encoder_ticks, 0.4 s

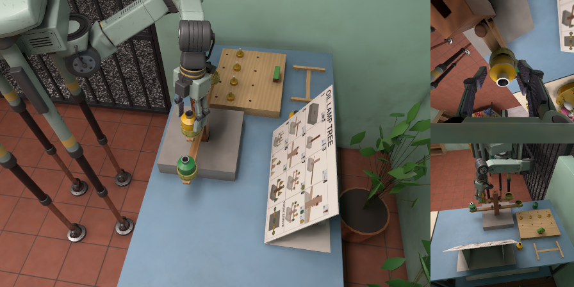R joints -14 110 71 101 57 96 -135, 535 -328 289, -15 -12 -98, 65 -76 -1, 61. Torso joints 618. Base. Camera 518 -952 1033, 8 57 -82, 98 -18 -4
1884,3303,2857,3197,2700,3137,514,61,618,0,0,2048

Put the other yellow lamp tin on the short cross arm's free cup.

1884,3315,2846,3178,2687,3153,521,61,618,0,0,2048
